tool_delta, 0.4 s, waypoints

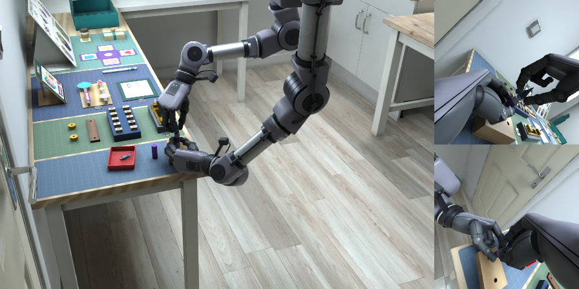R -115 735 1267, 0 100 1, -60 1 -80, 9, tips 15 34 124, 21 58 125, 5 58 125, -12 41 57, -27 39 52. L -116 779 1265, -34 0 94, 94 0 34, 9, tips 15 -34 124, 21 -59 125, 5 -59 125, -12 -43 55, -28 -40 51. Base. Camera 854, 0 53 85, 100 -1 0

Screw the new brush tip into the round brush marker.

R498499500499500408504t500498500i500503500m500503500r500499503l500499503 L499500500500500500491t502475490i499516493m500511495r500500500l500500500
